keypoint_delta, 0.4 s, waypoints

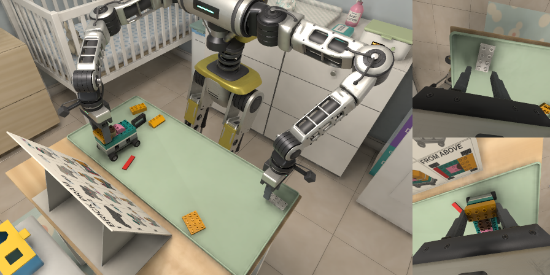R -323 678 676, 0 100 0, -73 0 68, 63. L 241 748 511, 0 100 0, -69 0 -73, 44. Base. Camera 787, 3 71 70, 100 -4 0

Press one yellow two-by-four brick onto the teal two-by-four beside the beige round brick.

R500509500493500507507500494 L500500500 B500500500
